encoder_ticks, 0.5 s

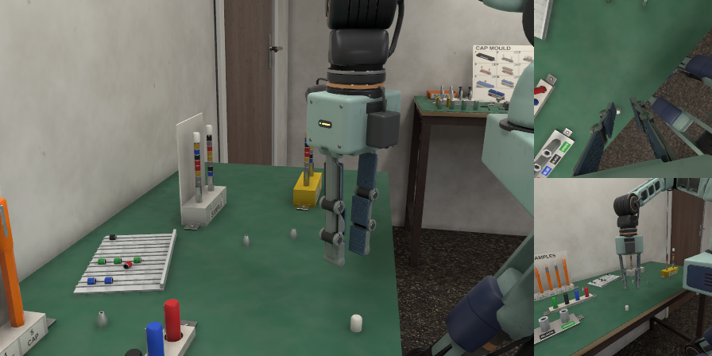R joints 35 62 80 138 103 -64 -44, 304 159 93, 0 -2 -100, -62 -79 1, 34. Torso joints 344. Base. Camera 298 717 340, 18 -94 -29, -98 -18 0
2442,2754,2961,3617,3222,1316,1546,34,344,0,0,2048

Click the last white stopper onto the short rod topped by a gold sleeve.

2323,2793,2889,3599,3149,1344,1651,34,345,0,0,2048
